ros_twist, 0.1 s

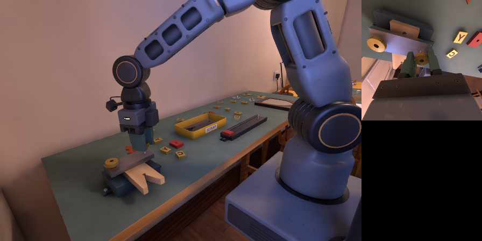R 382 286 89, -1 -1 -100, 47 -88 1, 29. Base. Camera -29 500 316, 71 -61 -35, -66 -75 -5

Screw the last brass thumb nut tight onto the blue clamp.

twist: {linear: {x: 0.000, y: 0.001, z: -0.019}, angular: {x: 0.00, y: 0.00, z: 0.00}}
gripper: {position: 0.016}
cmd_vel: {linear: {x: 0.000, y: 0.000}, angular: {z: 0.00}}
